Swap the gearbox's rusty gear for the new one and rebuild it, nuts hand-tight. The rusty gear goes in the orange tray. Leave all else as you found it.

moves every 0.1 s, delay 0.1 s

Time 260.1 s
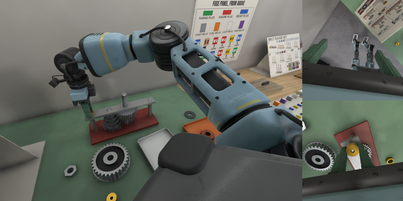C535 R438592355499600501475499597039e514524344 L399526222500600500559500581110e424482150 E446536

R501500500500499500500
R501500500500496500500
R500500500500478500500
R500500500500459499500
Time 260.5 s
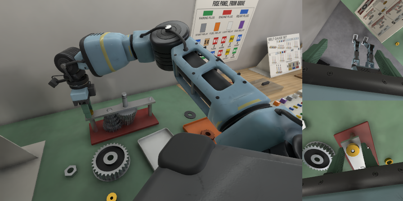C535 R438592355500600501453499588039e514525344 L399526222500600500559500581110e424482150 E446536

R500500500500450499500e501504501
R500500500500448500500
R501500500500448500500
R500500500500449499500
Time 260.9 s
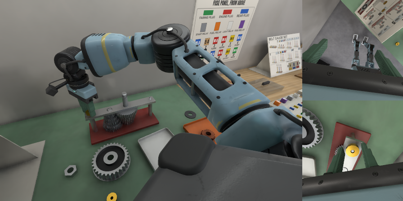C535 R438592355499600501405499530039e515526345 L399525222500600500559500581110e425482150 E446536

R500501500500449499500
R499500500500448500500e501502501
R500500500500448500500
R500500500501448500500
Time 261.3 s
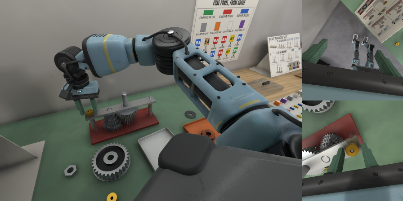C535 R438591355499600501412500453039e515528345 L399525221500600500559500581110e425482150 E446536

R500500500501448500500
R500501500500448499500
R500500500500448499500
R500500500500448499500e500501500
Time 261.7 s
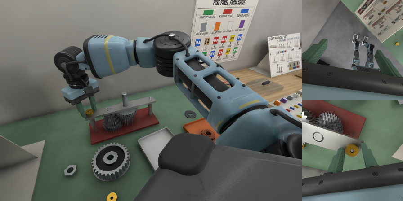C535 R438591355500600501471501404039e515530346 L399525221500600500559500581110e425482149 E446536

R500500500500449499500
R500499500500449500500
R500501500500448500500
R500500501500448499500
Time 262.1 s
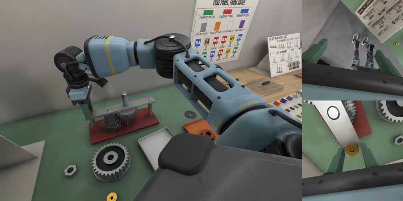C535 R438591355499600501539501408039e516532346 L399525221500600500559500581110e425482150 E446536

R500500500500448499500
R500500500500448500500e501502501
R500500500500449500500
R500500500500452499500
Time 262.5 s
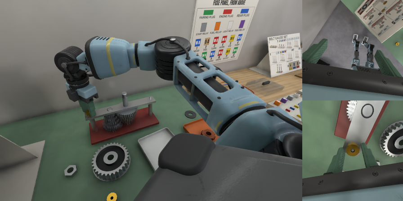C535 R438591355499600501593501462039e516533347 L399525221500600500559500581110e425482150 E446536

R500500500500470499500
R500500500500490500500
hold
R500500500500500500461
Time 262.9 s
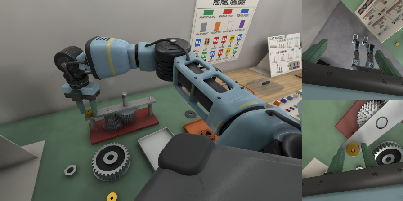C535 R438591355499600501599501488039e516534347 L399525221500600500559500581110e425482150 E446536

hold
hold
hold
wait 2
R499500500500521500500
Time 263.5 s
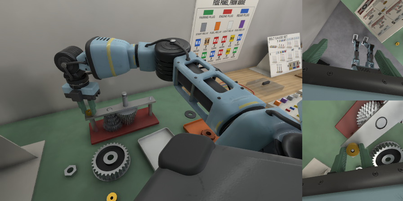C535 R438591355500600501599500488029e516534347 L399525221500600500559500581110e425482150 E446536

R499500500500542501500e500495499
R499501500500550501500
R499501500500550501500
R499501500500550501500
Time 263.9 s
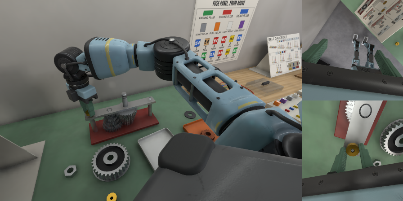C535 R438592355500600501569500428029e515533347 L399525222500600500559500581110e424482150 E446536

R499501500500551501500
R499501500501551501500e502494499
R499501500501550501500
R499501500501550501500
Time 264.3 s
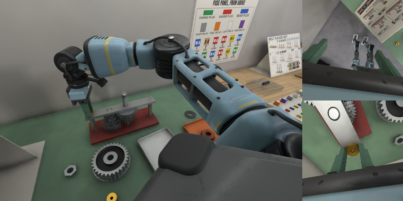C535 R438591355500600500500500400029e515531346 L399525221500600500559500581110e425482150 E446536

R499501500501550501500
R499501500501550501500
R499501500501550501500e500492498
R499501500501550501500
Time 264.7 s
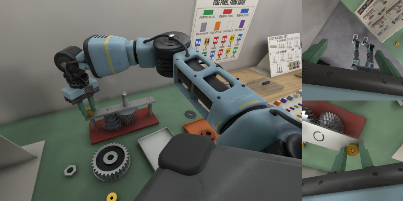C535 R438592355500600501424500435029e515529346 L399525222500600500559500581110e425482150 E446536

R499501500500548501500
R499501500500536501500
R499501500500523501500
R499500500500516501500
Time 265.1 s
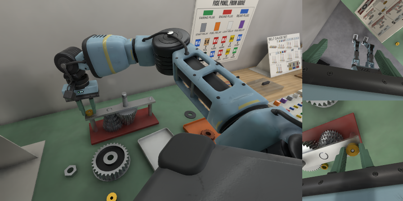C535 R438592355500600501403500475029e515528345 L399525222500600500559500581110e425482150 E446536

R499500500500515501500
R499500500500516501500
R499500500500516501500
R499500500500516501500
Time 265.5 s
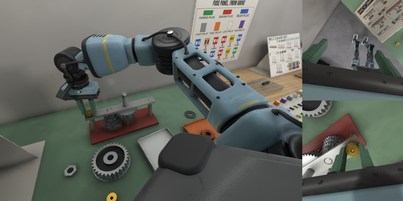C535 R438592355500600501400500498029e514528345 L399525222500600500559500581110e425482150 E446536

R499500500500515501500
R499500500500511501500
R499500500500508501500
R499500500500506501500
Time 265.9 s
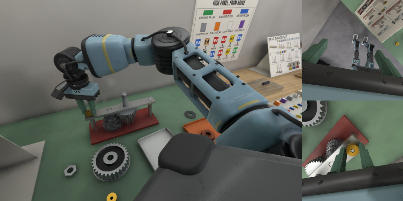C535 R438592355500600501401500516029e514527345 L399525222500600500559500581110e425482150 E446536

R500500500500498500500
hold
hold
hold
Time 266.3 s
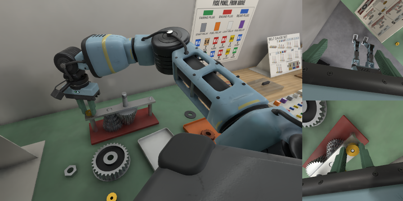C535 R438592355500600501401500514029e514528345 L399525222500600500559500581110e425482150 E446536

hold
R500500499500504500500
R500499499500508501500
R500499499500507501500
hold
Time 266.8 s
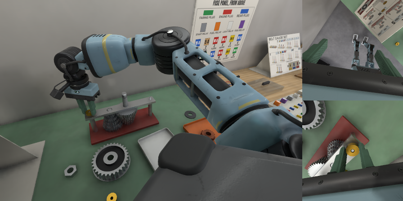C536 R438592355500600501402500521029e515527345 L399525222500600500559500581110e425482149 E446536

hold
R500499499500501500513
hold
hold
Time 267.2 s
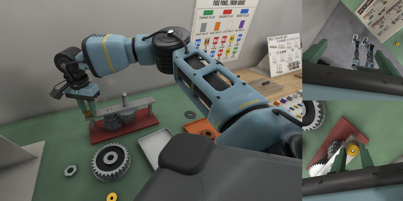C535 R438592355500600501402500522042e515527345 L399525222500600500559500581110e425482150 E446536

R500500500500501500500
hold
hold
R500494500
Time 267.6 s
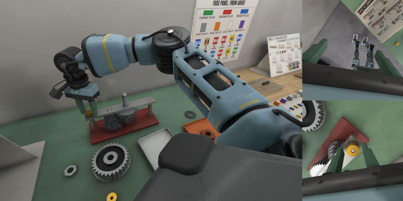C535 R438592355500600501403500522042e515527345 L399525222500600500559500581110e425482150 E446536

R501487498500497500503
R504486490500484500500
R509491481500470500500
R514500473500458500500
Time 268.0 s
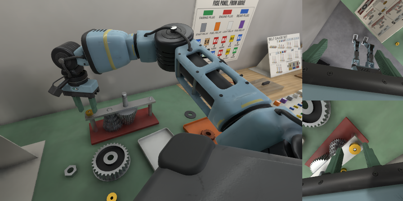C535 R440587350500600501400500499045e518525346 L399525222500600500559500581110e425482150 E446536

R517508468500451499500
R518512466500448499500e514501505
R518513466500448499500
R517513466499448499500
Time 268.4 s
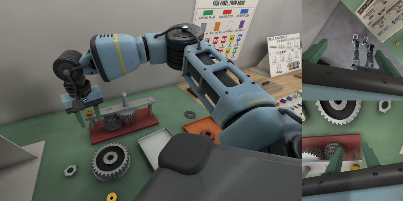C535 R448591336500600502429501429045e524526348 L399525222500600500559500581110e425482150 E446536

R518514466499448499500
R517514466500448500500
R517514466500448500500e503504502
R517513466499448499500e501503501
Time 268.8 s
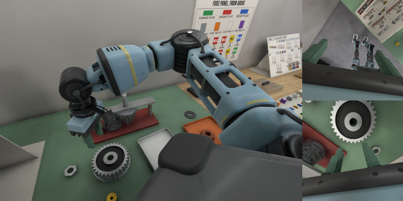C535 R457598319499600502511502401045e527529350 L399525222500600500559500581110e425482150 E446536

R518513466500448499500e500505501
R517513467500448499500e496506500
R517513466499448499500e495505500
R517514466499449499500e492507499
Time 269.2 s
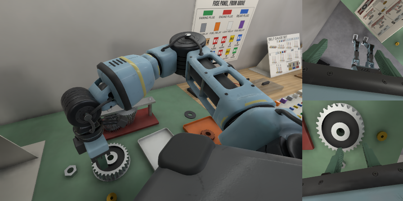C535 R465604304500600501579501439045e526531350 L399525222500600500559500581110e425482150 E446536

R518514467500448499500e491506499
R517513467500448500500e488505497
R516513468500452499500e484506496
R510507480500470499500e490502498
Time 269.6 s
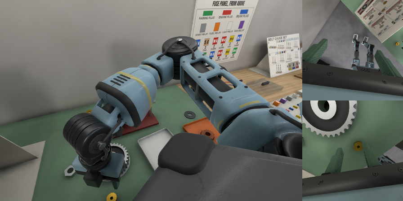C535 R471610292500600502600500501045e520534349 L399526222500600500559500581110e424482150 E446536

hold
R500499500499499500500
hold
hold
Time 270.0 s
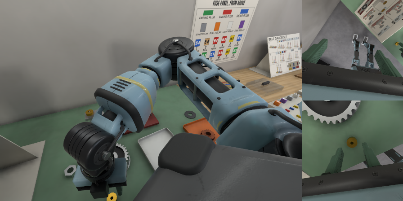C535 R473610290500600501599500511045e519534348 L399525222500600500559500581110e425482150 E446536

R499514500
R499527500
R500526500
R500519500
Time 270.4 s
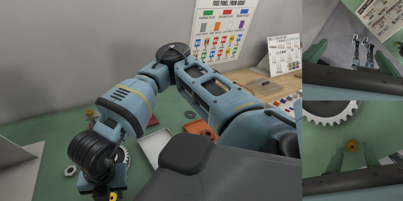C535 R472619290500600501599500510045e517539348 L399525222500600500559500581110e425482149 E446536

R500510500
hold
hold
R500500500501500500460
R500500500501500500460
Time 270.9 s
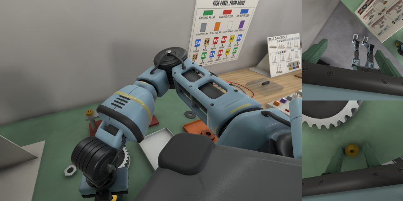C535 R472621290500600501599500510044e517541348 L399525222500600500559500581110e425482150 E446536

R500500500500500500462
hold
hold
hold
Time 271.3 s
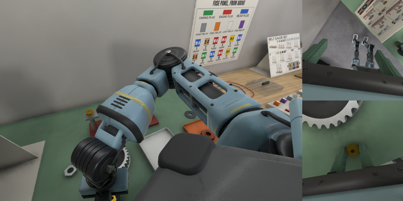C535 R472621290500600501599500510029e517541348 L399525222500600500559500581110e425482150 E446536

R500494500
R501487502
R503478513500497500500
R507472526500493500500e533482509
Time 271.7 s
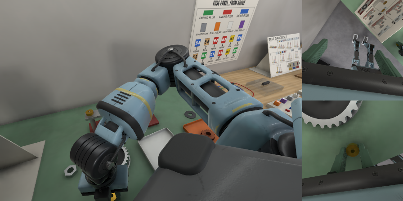C535 R473614294500600501599500514029e520538349 L399525222500600500559500581110e425482150 E446536

R510474539500490500500e544485510
R512480546500488499500e548491509
R513483549500487499500
R513484549500487500500
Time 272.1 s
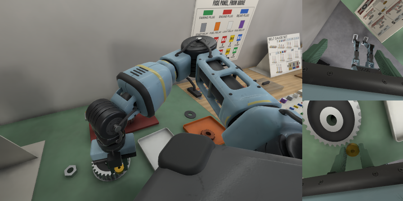C535 R478605312500600501596500529029e541534353 L399525222500600500559500581110e425482149 E446536

R512485549501487500500
R512484549501487500500
R513484549500487499500
R513485549500487499500e526501497
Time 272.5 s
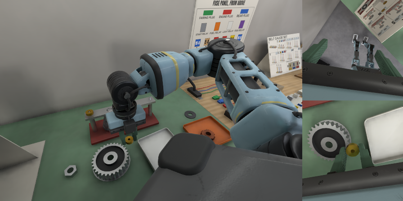C535 R483598333500600500588500547029e558535353 L399525222500600500559500581110e425482150 E446536

R512485549501487500500e521500495
R512485550501487500500e517501497
R513485549501487499500e513501497
R513483550501487500500e509499498
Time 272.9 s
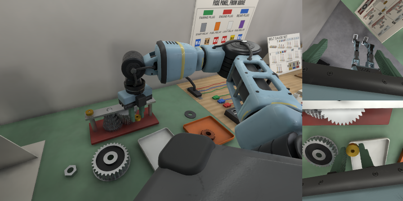C535 R489590358500600501575500566029e566535352 L399525221500600500559500581110e425482149 E446536

R513485550501487500500e505501499
R513487551501487499500e501497499
R513491550500487499500
R511494546501487500500
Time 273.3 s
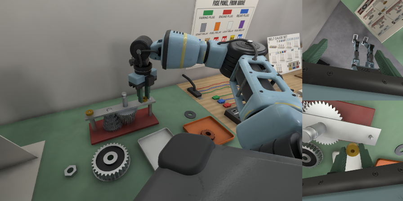C535 R494585380500600500561500579029e567535351 L399525222500600500559500581110e425482150 E446536

R507498527501492500500
R502500509
hold
hold
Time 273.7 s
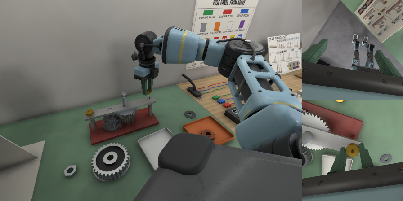C535 R496585385500600501558500582029e566535352 L399525222500600500559500581110e425482150 E446536

hold
hold
R500500499
R502500498
R504501497
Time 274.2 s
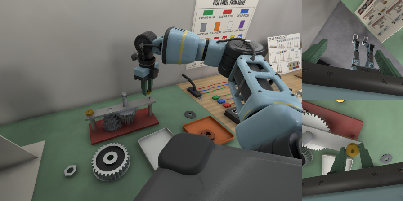C535 R496585384500600501558499582029e567535352 L399525222500600500559500581110e425482150 E446536

R505501496
R505501496
R504501497
R503503497
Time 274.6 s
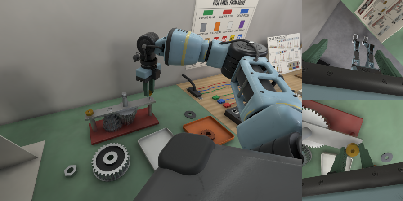C535 R498586383499600501558499582029e569536351 L399525222500600500559500581110e425482150 E446536

R502504499
R501505500
R500506500
R500506500
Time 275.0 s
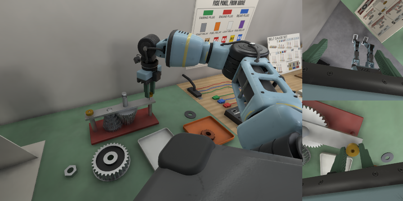C535 R498588382500600501558499582029e570537351 L399525222500600500559500581110e425482150 E446536

R500505500
R500506500
R500506500
hold
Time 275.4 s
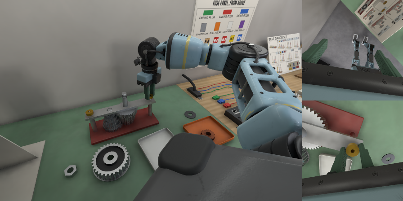C535 R498591383500600501558499582029e570538351 L399525222500600500559500581110e425482150 E446536

hold
hold
hold
R499501500500522500500
R499501500500545500500
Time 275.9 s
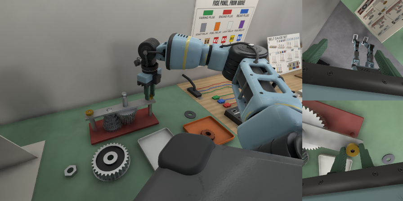C535 R498591383500600501575500566029e570538351 L399525222500600500559500581110e425482150 E446536

R499501500500553501500e500498500
R499501500500554501500
R499501500500554501500
R499501500500554501500
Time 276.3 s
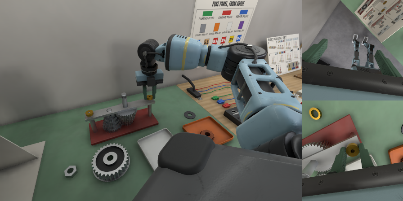C535 R498592383500600501600500501029e569539351 L398526222500600500559500581110e424483150 E446536

R499501500500554501500e500498500 Le500501500
R499501500501554501500
R499501500501554501500
R498501500501554501500
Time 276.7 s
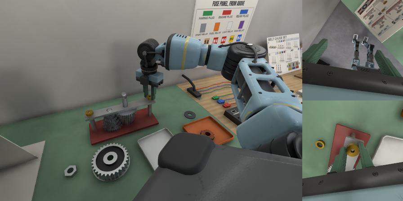C535 R498591383501600501561500421029e569538351 L399526222500600500559500581110e424483150 E446536

R498501500501554502500e501498499 Le500501500
R498501500501554502500
R498501500501554501500
R499501500501554501500
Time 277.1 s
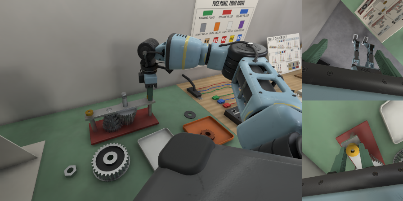C535 R498591383501600500484500401029e569537351 L399525222500600500559500581110e424482150 E446536

R498501500501554501500
R498501500501554501500e501497499 Le500501500
R498501500501554501500
R498501500501554501500
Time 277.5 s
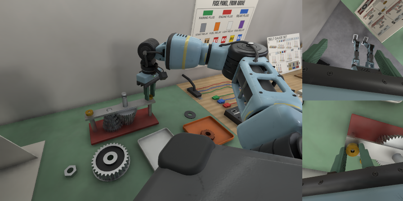C535 R498591383500600501417500444029e569536351 L399525222500600500559500581110e424482150 E446536

R499501500501554501500
R499501500501554501500e499499500
R498501500500554501500
R498501500500554501500
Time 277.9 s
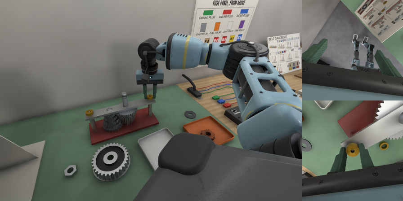C535 R498591383500600501403500523029e569537351 L399525222500600500559500581110e424482150 E446536

R498501500500554501500e500498499
R499501500500554501500
R499501500501553501500
R499501500501553501500
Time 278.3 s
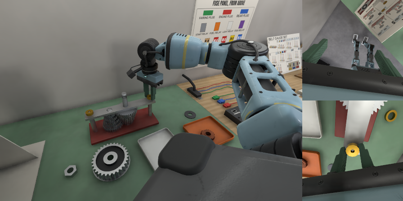C535 R498591383501600501441500581029e569536351 L399525222500600500559500581110e424482150 E446536

R499501500501554502500e501498499
R499501500501551502500
R499501500501531501500
R499501500500511500500
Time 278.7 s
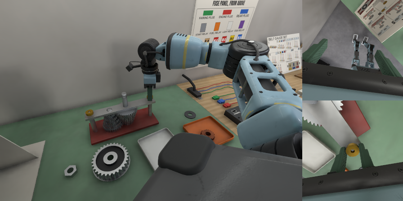C535 R498591383500600501504499600029e569536351 L399525222500600500559500581110e424482150 E446536

hold
hold
R500500500500500500500
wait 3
R499500500500500500510
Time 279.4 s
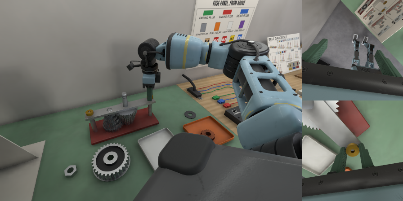C535 R498591383500600501507499600029e570536351 L399525222500600500559500581110e424482150 E446536

hold
hold
hold
R501500500500498500500
